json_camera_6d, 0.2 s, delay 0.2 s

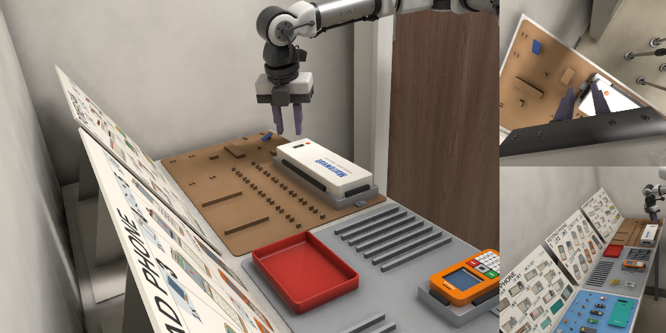R 86 -83 938, 16 81 57, 95 4 -31, 30. Base. Camera 405, -10 -90 -43
{"arm": {"position": [0.086, -0.083, 0.938], "rotation": [0.275, -0.590, 0.759, 0.949, 0.038, -0.314], "gripper": 0.030}, "base": [0.000, 0.000, 0.000]}

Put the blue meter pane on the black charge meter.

{"arm": {"position": [0.044, -0.121, 1.032], "rotation": [0.728, -0.606, 0.320, 0.579, 0.296, -0.759], "gripper": 0.030}, "base": [0.000, 0.000, 0.000]}
